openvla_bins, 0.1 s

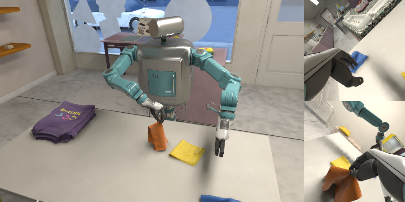R 39 104 1162, 22 89 40, 90 -3 -43, 0, tips 15 47 122, 23 55 125, 4 55 125. L 292 210 949, 4 88 48, 33 -46 82, 39, tips 15 -20 124, 21 -74 125, 4 -75 126. Base. Camera 1618, -4 -88 -48

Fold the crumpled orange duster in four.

124 129 130 127 130 125 0 128 128 128 128 128 128 128 128 128 128 128 128 128 128 128 105 128 128 128 128 128 128 128 128 128 128 128 128
